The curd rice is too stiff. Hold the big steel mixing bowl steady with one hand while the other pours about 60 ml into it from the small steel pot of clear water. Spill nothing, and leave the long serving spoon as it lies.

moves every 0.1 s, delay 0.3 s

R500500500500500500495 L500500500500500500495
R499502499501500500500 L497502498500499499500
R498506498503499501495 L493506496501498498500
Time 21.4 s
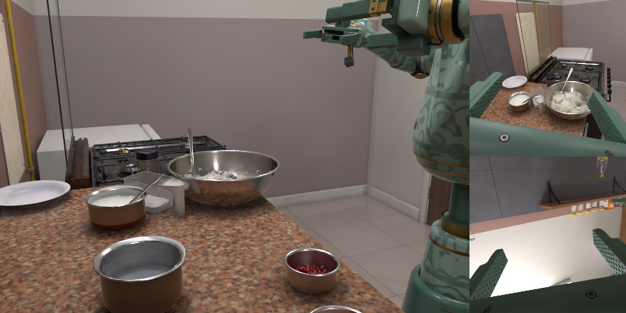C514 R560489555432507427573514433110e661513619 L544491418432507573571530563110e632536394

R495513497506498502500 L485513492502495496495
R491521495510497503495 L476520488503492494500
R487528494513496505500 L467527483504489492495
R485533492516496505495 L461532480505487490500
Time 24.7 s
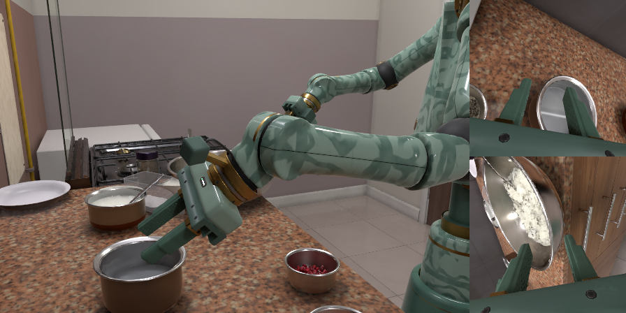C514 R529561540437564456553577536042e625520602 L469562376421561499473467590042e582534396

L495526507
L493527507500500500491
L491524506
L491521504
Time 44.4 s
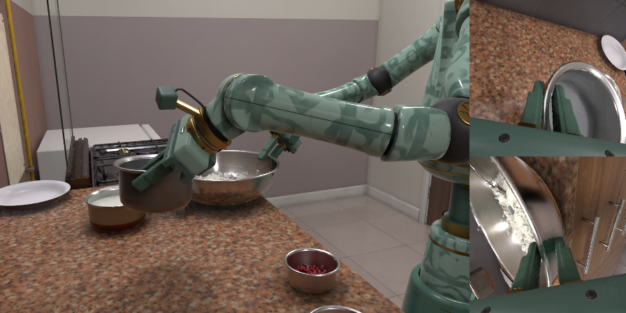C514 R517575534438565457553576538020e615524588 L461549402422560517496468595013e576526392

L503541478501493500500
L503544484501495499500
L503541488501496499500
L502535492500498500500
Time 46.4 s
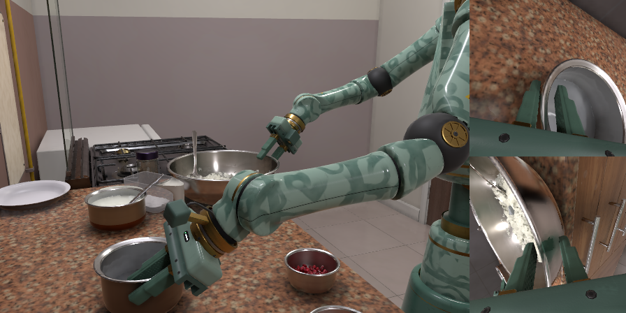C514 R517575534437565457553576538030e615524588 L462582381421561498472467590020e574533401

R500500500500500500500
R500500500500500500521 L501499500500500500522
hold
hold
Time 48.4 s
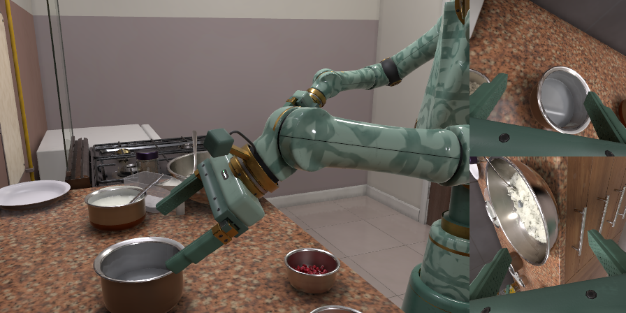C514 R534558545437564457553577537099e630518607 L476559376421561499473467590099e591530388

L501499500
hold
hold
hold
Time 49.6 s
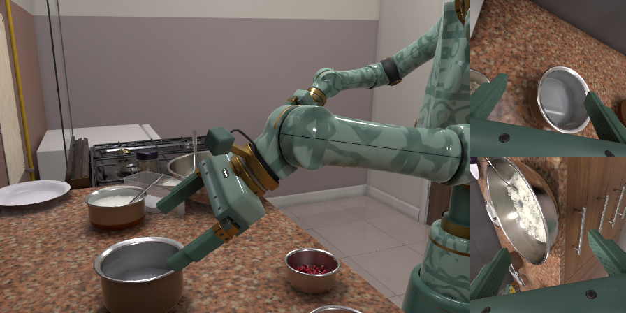C514 R534558546437564457553577537099e631517607 L476559376421561499473466590099e591530388

hold
hold
hold
hold
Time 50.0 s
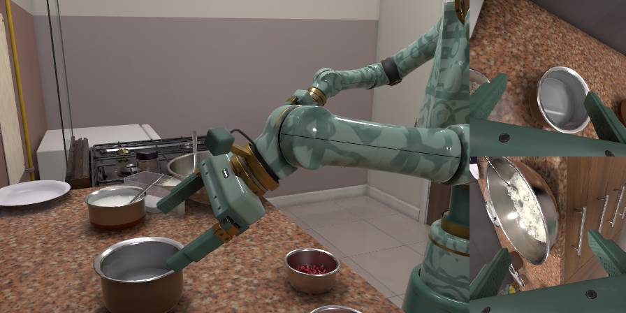C514 R534558546437564457553577537099e631517607 L476559376421561499473466590099e591530388

done
